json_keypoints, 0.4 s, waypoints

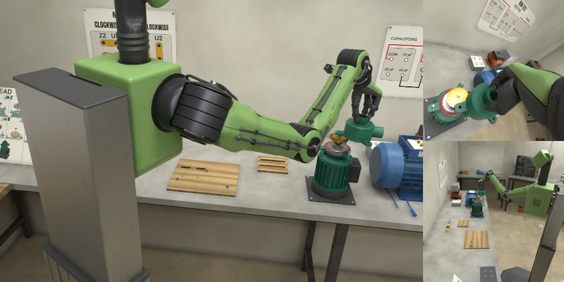R 697 -303 305, 0 -6 -100, 96 -29 2, 31, tips 15 23 124, 24 69 126, 6 70 126, -10 43 56. Base. Camera -444 -603 767, 70 55 -46, 63 -78 2
{"arm": {"points": [696.4, -295.5, 424.9, 672.2, -295.4, 304.6, 720.9, -310.0, 305.5], "thumb": [14.7, 23.2, 124.2], "index": [23.8, 68.5, 125.8], "middle": [6.1, 69.6, 125.7], "ring": [-9.9, 43.0, 55.6]}, "base": [0.0, 0.0, 0.000]}

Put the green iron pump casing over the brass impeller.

{"arm": {"points": [704.1, -239.0, 423.7, 688.2, -242.2, 303.5, 723.7, -248.0, 304.3], "thumb": [18.7, 63.1, 107.3], "index": [20.9, 45.9, 118.2], "middle": [5.6, 49.8, 116.9], "ring": [-9.9, 42.6, 55.9]}}
